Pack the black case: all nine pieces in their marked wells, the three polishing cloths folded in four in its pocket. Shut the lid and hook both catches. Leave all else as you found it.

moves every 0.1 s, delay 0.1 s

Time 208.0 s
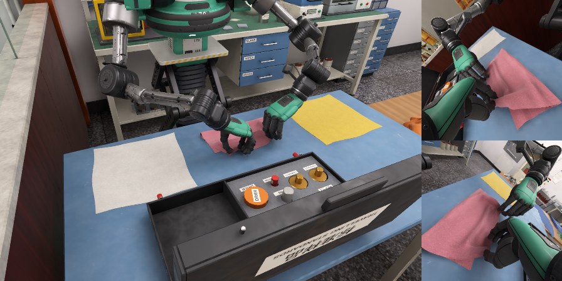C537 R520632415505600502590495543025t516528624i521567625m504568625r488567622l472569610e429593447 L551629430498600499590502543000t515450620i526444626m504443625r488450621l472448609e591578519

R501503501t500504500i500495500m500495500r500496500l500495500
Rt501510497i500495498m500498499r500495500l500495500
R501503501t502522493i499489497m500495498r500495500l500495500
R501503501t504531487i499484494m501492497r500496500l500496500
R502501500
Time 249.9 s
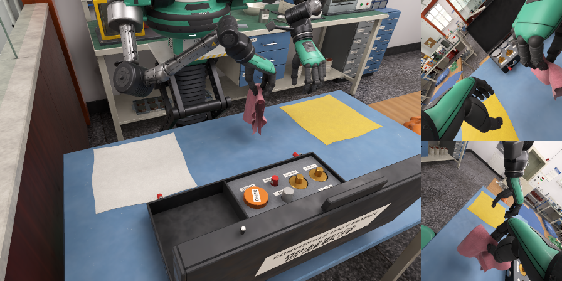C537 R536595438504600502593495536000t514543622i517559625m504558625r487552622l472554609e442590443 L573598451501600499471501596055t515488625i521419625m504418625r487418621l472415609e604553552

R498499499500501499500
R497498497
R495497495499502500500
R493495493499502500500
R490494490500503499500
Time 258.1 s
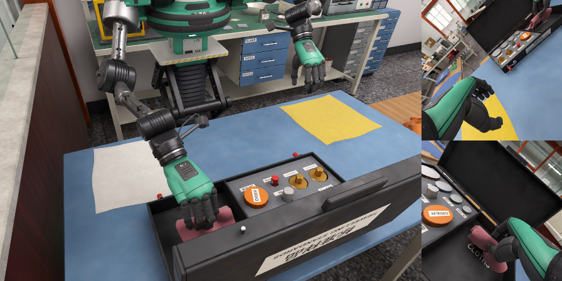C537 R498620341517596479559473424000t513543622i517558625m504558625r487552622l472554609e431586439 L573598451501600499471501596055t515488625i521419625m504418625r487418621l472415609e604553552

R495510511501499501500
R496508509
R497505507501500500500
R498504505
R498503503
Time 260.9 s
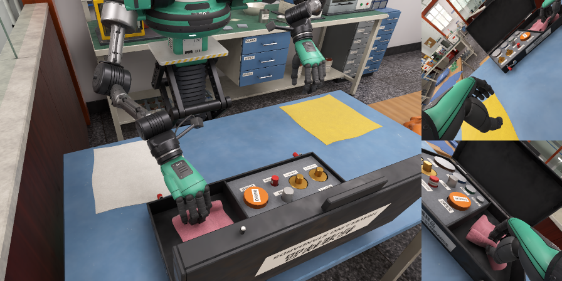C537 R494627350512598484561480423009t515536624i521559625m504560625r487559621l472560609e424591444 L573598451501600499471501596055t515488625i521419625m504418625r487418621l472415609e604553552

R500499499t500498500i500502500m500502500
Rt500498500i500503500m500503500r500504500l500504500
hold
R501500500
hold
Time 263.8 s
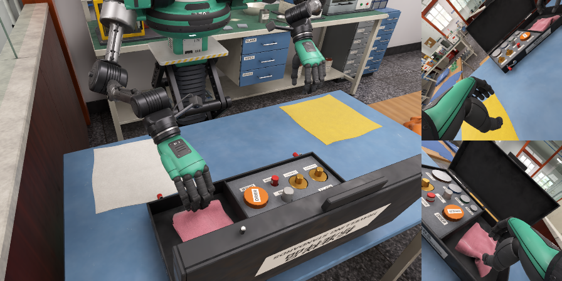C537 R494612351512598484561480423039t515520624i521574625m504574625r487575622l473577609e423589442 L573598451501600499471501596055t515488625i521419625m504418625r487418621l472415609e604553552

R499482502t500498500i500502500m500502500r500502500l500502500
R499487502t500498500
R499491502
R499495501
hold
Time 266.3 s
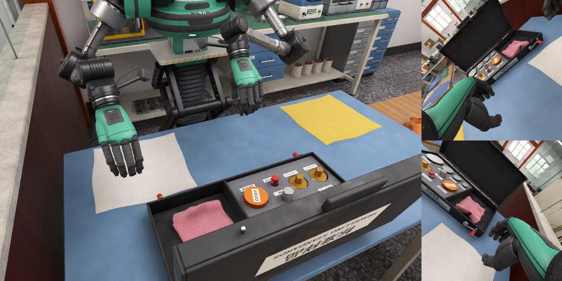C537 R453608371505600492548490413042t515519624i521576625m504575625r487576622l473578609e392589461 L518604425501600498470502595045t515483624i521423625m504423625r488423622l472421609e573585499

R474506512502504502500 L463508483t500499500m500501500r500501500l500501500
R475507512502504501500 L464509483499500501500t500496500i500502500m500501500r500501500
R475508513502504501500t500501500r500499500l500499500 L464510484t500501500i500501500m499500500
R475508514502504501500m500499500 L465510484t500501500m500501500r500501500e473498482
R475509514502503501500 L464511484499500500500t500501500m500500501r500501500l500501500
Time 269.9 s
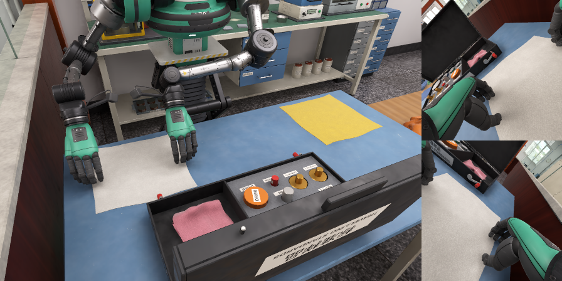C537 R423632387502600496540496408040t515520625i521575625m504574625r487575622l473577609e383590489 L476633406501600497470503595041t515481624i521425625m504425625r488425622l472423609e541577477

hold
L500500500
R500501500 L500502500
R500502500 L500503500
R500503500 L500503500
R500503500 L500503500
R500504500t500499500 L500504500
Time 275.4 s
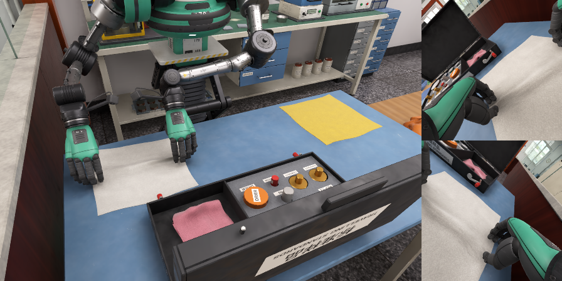C537 R423633386502600496540496408031t515523624i521569626m504569626r487569622l472571609e384591488 L476634406501600496470504595011t515464623i521438625m504438625r488442622l472441609e540578477

R500503498t500493500i500503500m500503500r500503500l500503500
R501503498i500502500m500503500l500502500
R501503499501500501500
R500503499502500501500i500501500l500501500
hold
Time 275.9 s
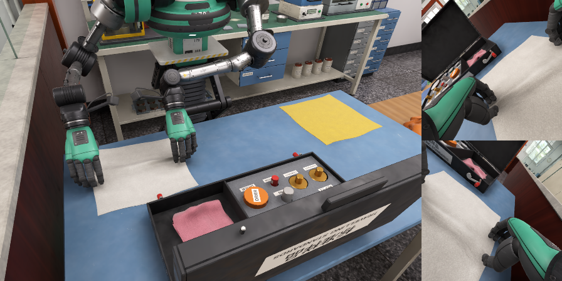C537 R423633385501600497540497408039t515519624i521572625m504573625r487573622l472575609e384591487 L476634406501600496470504595011t515464623i521438625m504438625r488443622l472441609e540578477

R500502500501501500500t500498501
R500502501501501500500t500499501i500499500r500498500l500498500
R500502501501500500500t500506500i500497500m500498500r500495500l500494500
Rt500511498i500494499m500497499r500495500
Rt501511498i500494499m500496499r500495500l500495500
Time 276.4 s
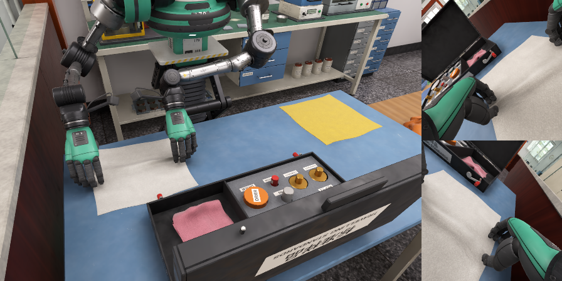C537 R423633385500600499539499408037t515520624i521571625m504572625r487570622l472572609e384590486 L476634406501600496470504595011t515464623i521438625m504438625r488443622l472441609e540578477

Rt500507499r500496500l500497500
Rt500500501i500499500m500499500l500497500
Rt500497501m500499501r500498500
Rr500498500l500498500 L500502500t500503501
R500503500r500498500l500498500 L500503500r500498500l500498500
Rm500499500 Lt500504501r500496500l500496500
Rt500498501 Lt500505501i500499500r500494500l501494500
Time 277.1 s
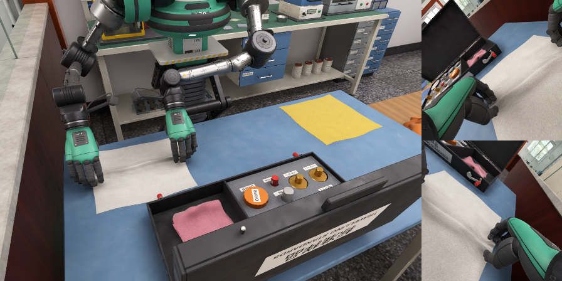C537 R423633385500600499539499408026t516527623i521567625m504568625r487564622l472566609e384590486 L476634406501600496470504595011t515464623i521438625m504438625r488443622l472441609e540578477

R499504500t500497501
Rr500499500 L500504500t500506501
Rl500499500 Lt500507502
Lt500507502m500499500
Ri500500501 Lt500508502
Lt500509502
Lt500510502
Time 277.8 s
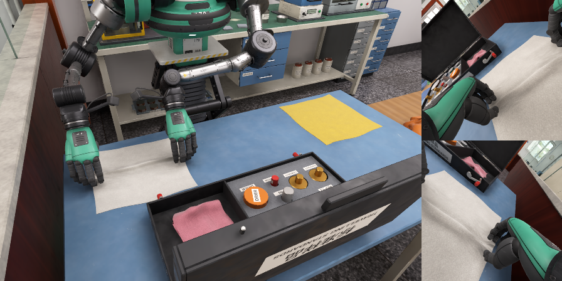C537 R423633385500600499539499408025t516527624i521566625m504568625r487562622l472564609e384590486 L476634406501600496470504595013t515465623i521437625m504437625r488437622l473435609e540578477

Rt499500500i500499500m500498500r500499500 Lt500505501i500501500r500503500l500503500
Rt500507499i500495499m500497500l500499500 Lt500498500i500503499m500501500r500506500l500506500
Rt501514497i500492498m500495499 Lt501493498i500505498m500502499
Rt501516496i500491498m500495499r500499500 L500503500t501491498i500505498m500503499
R500503500t501515496i499491498m500495499r500498500l501498500 Lt501491497i500505499m500503499
Rt501509497m500496499r500497500l501497500 L500503500t501491497i500505499m500503499
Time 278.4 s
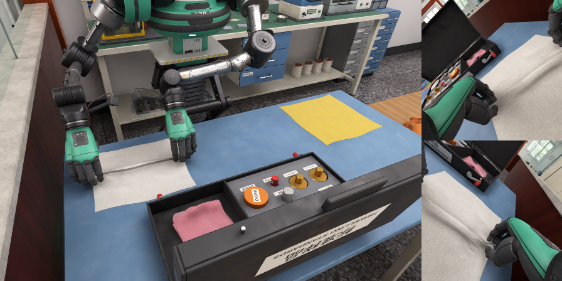C537 R423633385500600499539499408008t516538621i521559624m504563624r487561622l472563609e384591486 L476634406501600496470504595005t516461622i521442624m504439624r488442622l473441609e540578477

R500503500t500503499i500497499m500497500r500497500l500496500 Lt501491497r500501500
Rt500499501i500498500r500497500 Lt500493498l500501500
R499504500t500497502i500499501m500500501r500497500l500498500 L500503500t500495498i500503499m500502500r500501500
Rt499495502i500500501l500498500 Lt500498499m500501500r500501500l500502500
Ri500501501 Lt500497499
Rt499495502i500503501m500501501r500501500l500501500 L500504500t500496499m500501500
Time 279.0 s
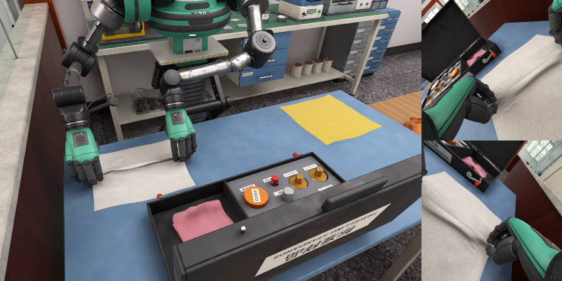C537 R424633385501600498539498408004t516539622i521556624m504559624r487556622l472558609e384591486 L476634406501600496470504595002t516458622i521443624m504441624r488444622l473442609e540578477

Rt499495502m500502501r500503500l500503500 Lt500492497i500505499m500502500
R499504501t500500501i500501500m500501500r500499500l500499500 Lt501486494i499508497m500504499
Rt500505499i500497500m500499500 Lt502482492i499511496m500505498
R500504500t501511496i500494498m500497499 Lt502481491i499512496m500505498r500501500
Rt502517493i500490496m500495498 Lt502479490i500513495m501505498
Rt503521491i500488495m500494498r500498500l500499500 L501503500t502477489i500515495m501505499l500501500
Rt503522490i499487495m500494498 Li500515494r500501500
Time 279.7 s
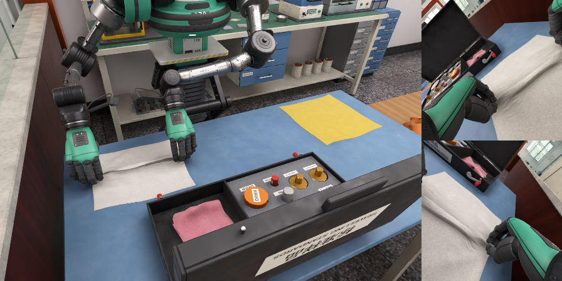C537 R423633385501600499539499408000t516541622i521556624m504557624r487555622l472557609e384591486 L476634406501600496470505595000t517457622i521443624m504444623r488445622l473443609e540578477

Rt503524488i499486494m501494498 Lt502476488i499516494m500506498r500502500l500502500
Rt503525487i499484494m501493498l501498500 L500504499t502475487i499517493l500502500
Rr500499500 Lm500506497r500502500
Rt503525487
Rt503525487i497484493m500493497r500498500l500498500 Ll500501500
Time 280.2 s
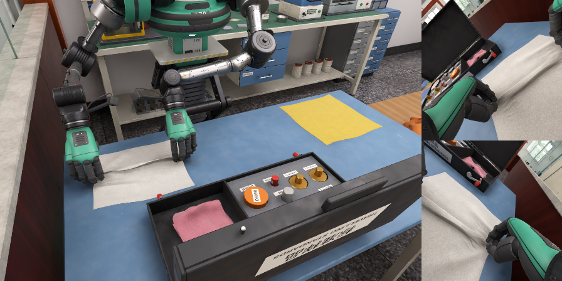C537 R423633385501600498539498408000t516543622i523555625m505555624r487553622l473555609e384591486 L476634406501600496470505595000t517456622i522443625m504447623r488447622l472445609e540578477

L500503500
Rt504525487i496484493 Lm500504499
Li497518493
Rt504525487 Lr500501500
Ri499483493 Lt502475487
Li497519493l500501500
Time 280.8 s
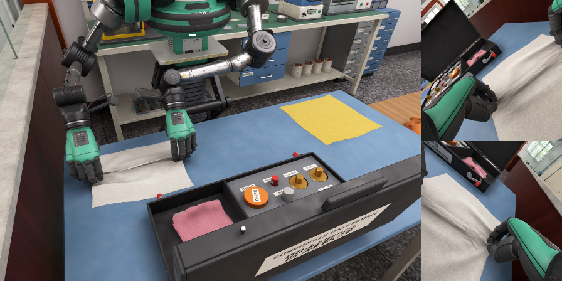C537 R424633385501600499539498408000t514544622i520556625m504555624r487551622l472553609e384591486 L476634406501600496470504595000t517456622i522443625m504449623r488448622l472446609e540578477

Lm501504498
Rt505525487 Lr500501500
R499503500 L501502500t503474486l500501500
R499501500r500499500 L501500500i502520491
R499496500 L501496499m500505498
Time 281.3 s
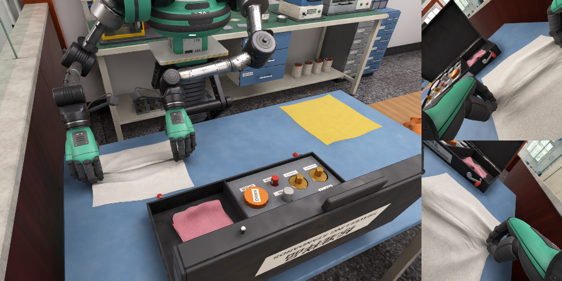C537 R424633385501600499539499408000t514544622i521555625m504555624r487551622l472553609e384590486 L476634406501600496470504595000t517455622i519442626m505448623r488449622l472448609e540578477

R499491500i499482493m501493497 L501490499
R500485500i499482492 L501484500i495520491r500501500
R501480500t505525487m500492497l500499500 L501480501t500477488i493519492
R501475500t504525487 L501477501l500501500
R502472500i493485493 L502473500i499521491
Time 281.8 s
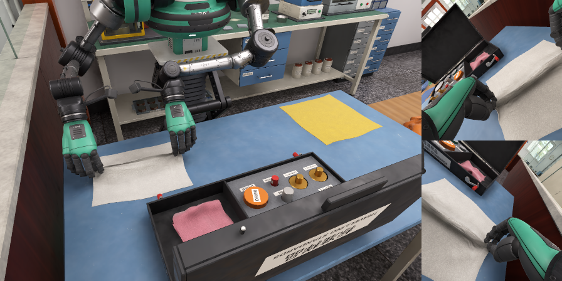C537 R423626385500600499539499408000t516545622i527553625m504555625r487550622l472552609e383589485 L476627406501600496470504595000t515451621i519442626m504449623r488450622l472448609e541576476

R503470500t504525487m501492496r500499500l500499500 L503470500e507484492
R504468500t504525487i495483493 L505468500e510477489
R507467501i500481492 L508468501e513474488
R510468501500499500500 L511469502e515474490
R515471502t505525487m501490495r500499500l500499500 L516471503500499500500e518475493
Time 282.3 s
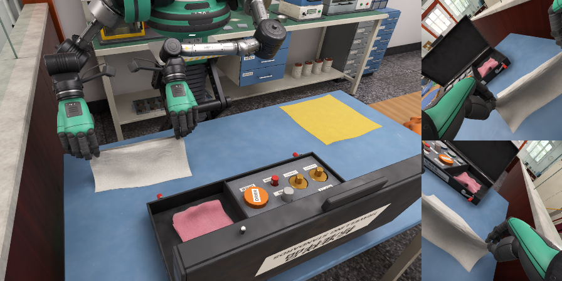C537 R426610385501600499539499408000t513546621i520555626m504556625r487549622l472551609e381586481 L478611406501600496470504595000t514451621i518441626m503447624r488450622l472449609e546568472

R519473503 L520474504e522474496
R524479505499499500500 L525480505501499499500e525481500
R528483505 L529483506501499499500m501507497e526489504
R530488505m501489495 L531488506e527494508
R531490505 L532491507500499500500
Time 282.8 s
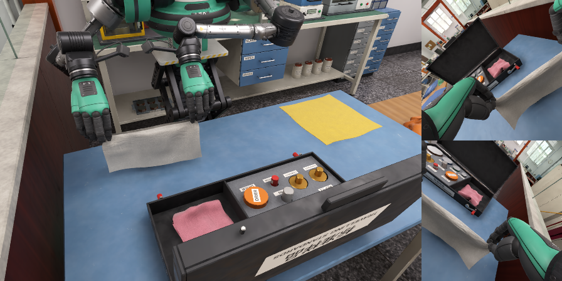C537 R438599387501600498541498409000t512546621i518556626m503556625r487548622l472550609e380584473 L490599408501600496468504595000t514451621i518441626m503447624r488450622l472449609e557557471

R532493506500499500500 L533494507
R532496507 L534496507
R533498506499499499500 L534497507500499499500
R533499506 L534498507
R533499505 L534499507
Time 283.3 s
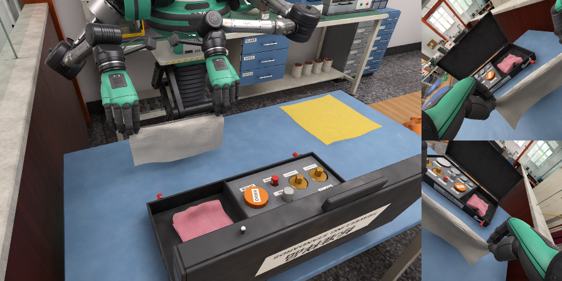C537 R455596390501600497542497409000t512546621i518556626m502556625r487548622l472550609e384583464 L507597412501600496467505594000t514451621i517441626m503448624r488450622l472449609e572556478

R533499505500499500500 L534500506501499500500
R533500505 L534501506
R533501506499499500500 L534501506500498499500
R533501506 L534501507
R533501506 L534501507
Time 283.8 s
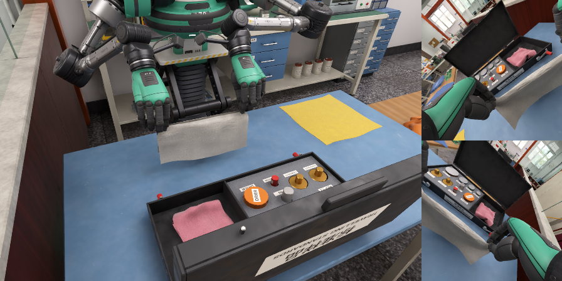C537 R472596393501600497543497410000t512546621i518556626m502556625r487548622l472550609e393586456 L524597415502600496466505594000t514451621i517441626m503448624r488450622l472449609e584556488

R533501505500499500500 L534501506
R533501505 L534501506
R533501505 L535502506500499500500
R533501505 L535502506
R533501505499499500500 L534501506
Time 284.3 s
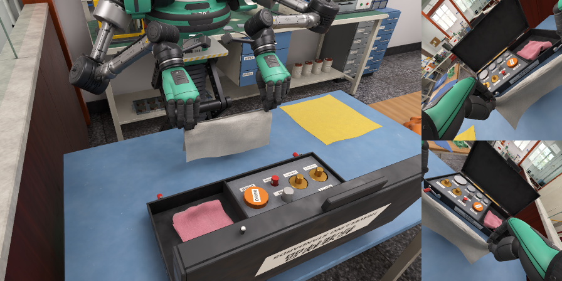C537 R489596396501600497544497410000t512546621i518556626m502556625r487548622l472550609e407589449 L541597418501600496465505594000t514451621i517441626m503448624r488450622l472449609e594556500

R532502505 L534501506e513492523
R530502504 L532502505
R528501504 L530502505
R524501503 L526501504
R520501503 L522501504
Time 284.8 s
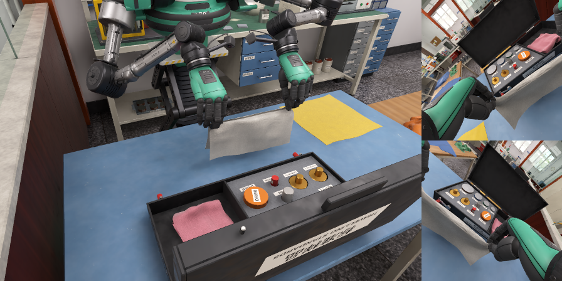C537 R506597399501600496545496411000t512546621i518556626m502556625r487548622l472550609e423591445 L558598421501600496465505593000t514451621i517441626m503448624r488450622l472449609e601553514

R516501502 L517501503
R512501502 L514501502
R508500500 L510501501
R505500500 L506501500
L503500500
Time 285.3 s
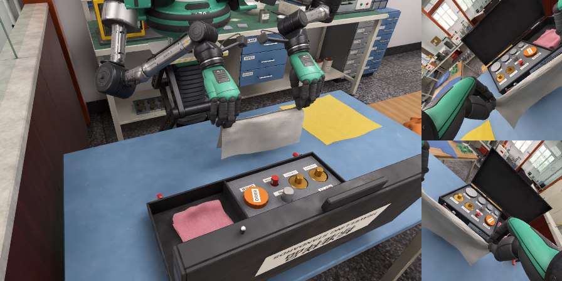C537 R512597400502600496545496411000t512546621i518556626m502556625r487548622l472550609e428591444 L564598422501600496465505593000t514451621i517441626m503448624r488450622l472449609e603552518

R500501500500500500500 L502500500
R499501499
hold
hold
hold
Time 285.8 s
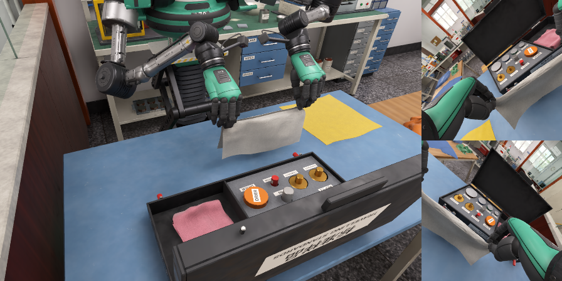C537 R512597400502600496545496411000t512546621i518556626m502556625r487548622l472550609e428591444 L564598422501600496465505593000t514451621i517441626m503448624r488450622l472449609e603552518

hold
hold
hold
hold
hold
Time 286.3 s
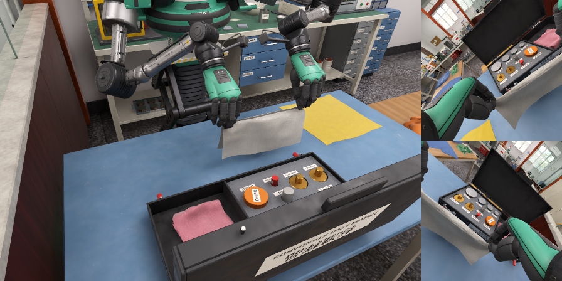C537 R512597400502600496545496411000t512546621i518556626m502556625r487548622l472550609e428591444 L564598422501600496465505593000t514451621i517441626m503448624r488450622l472449609e603552518

hold
hold
Li502523491
hold
hold
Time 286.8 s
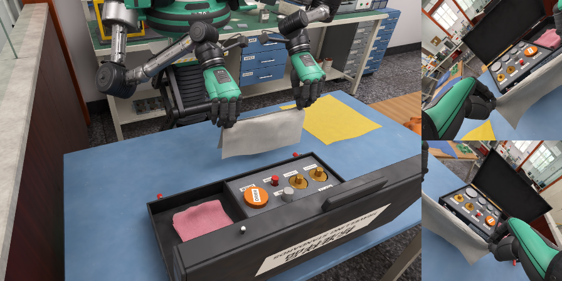C537 R512597400502600496545496411000t512546621i518556626m502556625r487548622l472550609e428591444 L564598422501600496465505593000t517451621i522442627m503448625r488450622l472449609e603552518

Lt503477487r500501500
Ll500501500
hold
hold
hold
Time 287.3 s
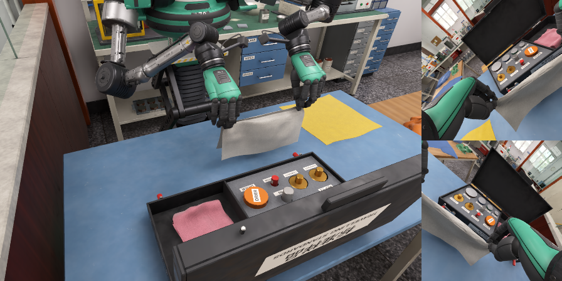C537 R512597400502600496545496411000t512546621i518556626m502556625r487548622l472550609e428591444 L564598422501600496465505593000t517451621i523442627m503448624r488451622l472450609e603552518

hold
hold
hold
hold
hold
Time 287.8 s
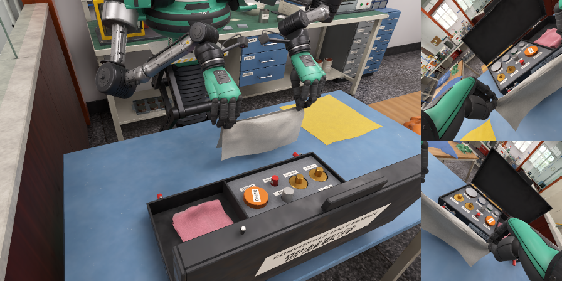C537 R512597400502600496545496411000t512546621i518556626m502556625r487548622l472550609e428591444 L564598422501600496465505593000t517451621i523442627m504448624r488451622l472450609e603552518

hold
R500500499 L500500499
R501500498 L501500498
R502500496 L502501496
R503501494 L503501493
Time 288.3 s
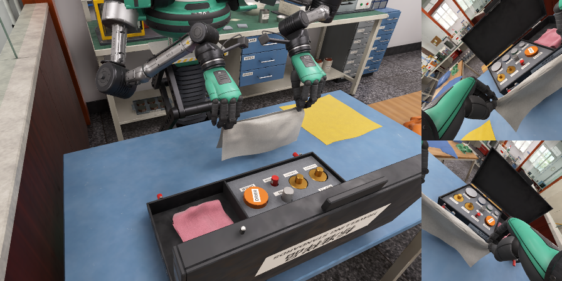C537 R512597399502600496545496411000t512546621i518556626m502556625r487548622l472550609e428591444 L564598422501600496465505593000t517451621i523442627m504448624r488451622l472450609e603552518

R504504492 L503503491
R505506490 L503505489500500499500
R505510490 L504510490
R504513492 L503514491
R501516498 L501516497
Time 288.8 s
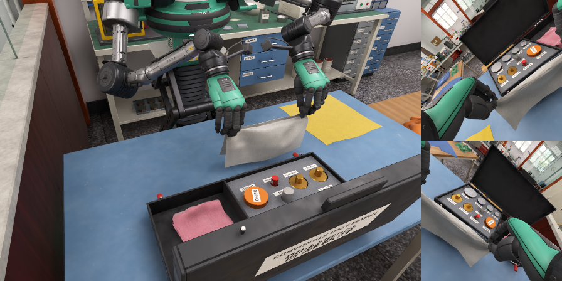C537 R515601394501600496545496411000t512546621i518556626m502556625r487548622l472550609e430591443 L566602417502600496464504593000t517451621i523442627m504448624r488451622l472450609e602553515

R498516505 L498516504500500500500
R495513511 L495513512
R493508516 L493509517e503499510
R492505519499500499500 L492506519499500500500
R491504520 L491503519
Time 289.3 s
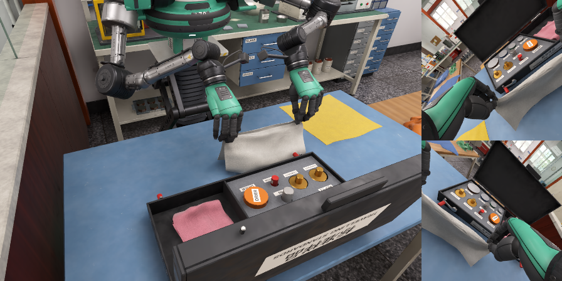C537 R513607399502600496545496411000t512546621i518556626m502556625r487548622l472550609e427593447 L564608421502600496465505593000t517451621i523442627m504448624r488451622l472450609e601556517

R491504520498500499500 L491504520498500499500
R491504519497500499500 L492503519497500499500
R491504519496500498500 L492504519496500499500
R492504520496500498500 L491504519496500498500
R492506520496500498500 L491506520495500498500
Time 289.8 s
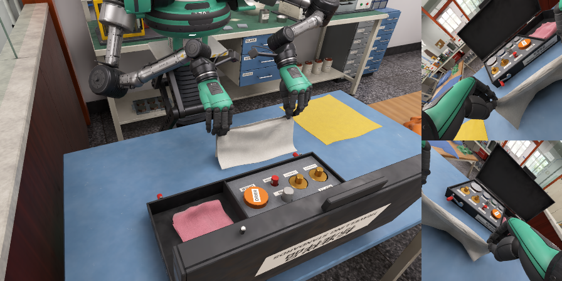C537 R508610410505599490544489411000t512546622i518556626m502556625r487548622l472550609e417597454 L559611432504599490465511593000t517451621i523442627m504448624r488451622l472450609e603556525

R492507519495500498500 L492506519495500498500
R491507518495500498500 L492508519495500498500
R492508518495499497500e479500512 L492509518495500498500
R492510518495499497500e479499512 L492510518495500498500
R492511518494500497500e481499513 L492510518494499498500
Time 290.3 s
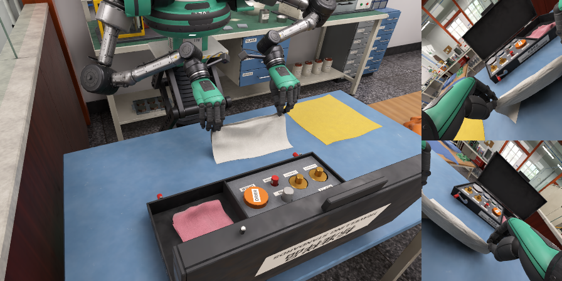C537 R505613418509598482544480412000t512546622i518556626m502556626r487548622l472550609e409598460 L556614440508598481465520592000t517451621i523442627m504448624r488451622l472450609e603558531

R492511517494500498500e482499515 L492511517494500498500
R493512517495500498500e483498515 L493512517495500498500
R493513516495500497500e484498515 L493513516495500498500
R493513516495500497500e484498514 L493514516495500498500
R493514515495500498500 L493514515495500498500
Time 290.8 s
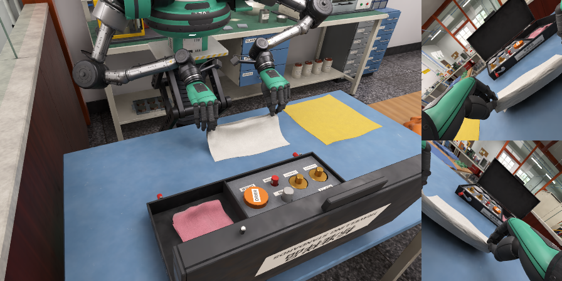C537 R501620427514595472542468415000t512546622i518556626m502556626r487548622l472550609e398597469 L552621449512595471466531589000t517451621i523442627m504448624r488451622l472450609e602562538

R494513515496500498500 L493513515495500498500
R493514515496500498500 L493513515496500498500e497505504
R493512514 L494513514497500499500
R494511512498499499500 L495511512
R495509510 L495510511499500500500
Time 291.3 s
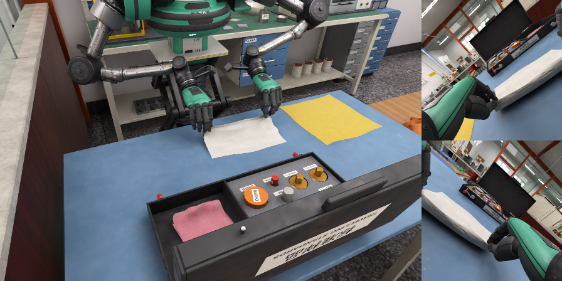C537 R497627434517592466541462417000t512546622i518556626m502556626r487548622l472550609e393595475 L549627457514593465467538586000t517451621i523442627m504448624r488451622l472450609e601565541

R497507508499500500500 L496507508
R497505507 L497505506
R498504505 L498503504
L499502503
R499501501
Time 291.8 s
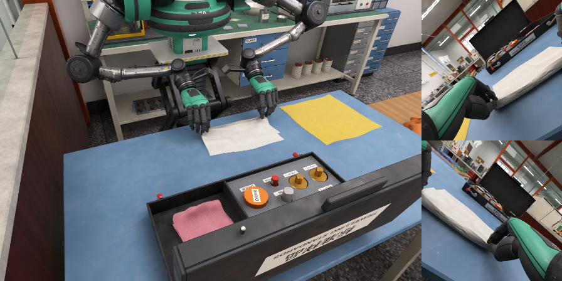C537 R496629437517592465541461418000t512546622i518556626m502556626r487548622l472550609e391595477 L547630459514592464467539586000t517451621i523442627m504448624r488451622l472450609e600566542

hold
R500500500
hold
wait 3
R500497500e500500507 L500497500e498502504
R500490500500500499500e501498524 L500490500499500499500e493502515
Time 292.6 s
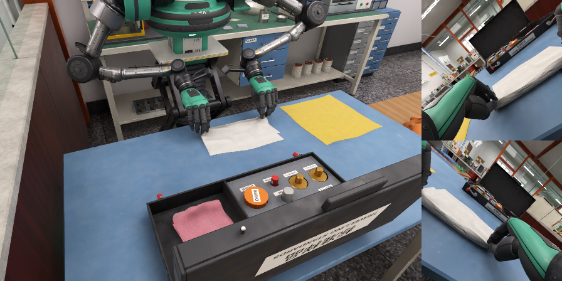C537 R496629437517592465541461418000t512546622i518556626m502556626r487548622l472550609e391595477 L547630460514592464467538586000t517451621i523442627m504448624r488451622l472450609e600566542

R500481501499500499500e503493537 L500481500e488498524
R500474501e506488542 L500474501e486493526
R500474501e509485540 L500474501500499500500e486491524
R500476500e510484539 L500477501e485491522
R500481500e512483539 L501481500e484492521
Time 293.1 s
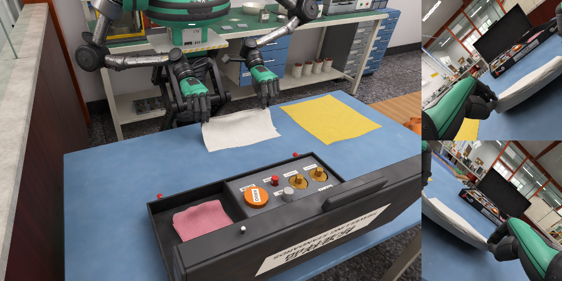C537 R496618437518592464541460418000t512546622i518556626m502556626r487548622l472550609e394591494 L547619460515592464467539586000t517451621i523442627m504448624r488451622l472450609e595565552

R500489500501500500500e514484539 L501489500e482496521
R499497501e512491530 Le484502517
Re506498515 L500501501
hold
L501498499500500500500
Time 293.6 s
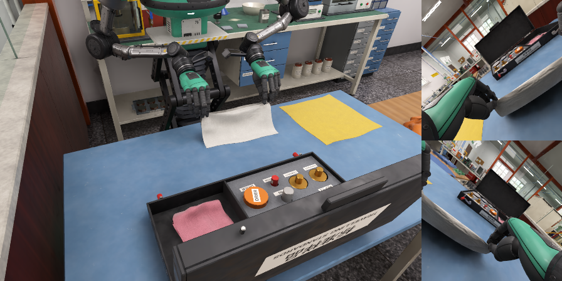C537 R496614438518592465541461417000t512546622i518556626m502556626r487548622l472550609e399585510 L547615460515592464467539586000t517451621i523442627m504448624r488451622l472450609e588563561

hold
L500499500
hold
R500500500
hold
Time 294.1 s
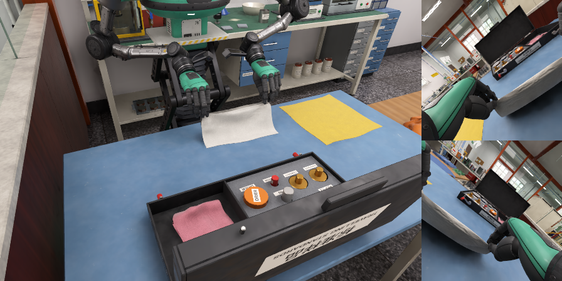C537 R496614438518592465541461417000t512546622i518556626m502556626r487548622l472550609e399585510 L547615460514592464467539586000t517451621i523442627m504448624r488451622l472450609e588563561

hold
R500497500501500501500 L500497500501500501500
R500495500502500502500 L500495500503500501500
R500492499505500503500 L501491499506500502500
R501490498509500504500 L501489498509500504500
